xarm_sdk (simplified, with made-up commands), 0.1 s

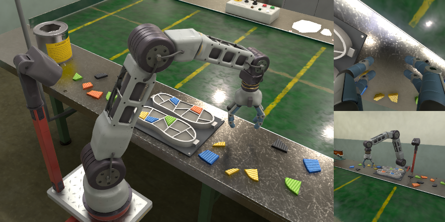R 778 -275 67, -2 -4 -100, 54 -84 3, 69, tips 18 -42 147, 18 43 147, -18 42 147, -18 -42 147. Camera -170 -614 879, 63 46 -62, 60 -80 2
arm.set_servo_cartesian([778.4, -274.9, 67.2, 178.5, 2.1, 32.5])
arm.set_gripper_position(463)
arm.move_thumb(18.2, -42.2, 146.9)
arm.move_index(18.4, 42.5, 146.8)
arm.move_middle(-18.4, 42.4, 147.0)
arm.move_ring(-18.4, -41.9, 146.9)

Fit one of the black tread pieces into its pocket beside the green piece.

arm.set_servo_cartesian([783.7, -340.4, 64.2, 178.4, 1.4, 21.0])
arm.set_gripper_position(466)
arm.move_thumb(18.3, -42.4, 146.9)
arm.move_index(18.4, 42.9, 146.8)
arm.move_middle(-18.4, 42.9, 147.3)
arm.move_ring(-18.4, -42.5, 147.2)
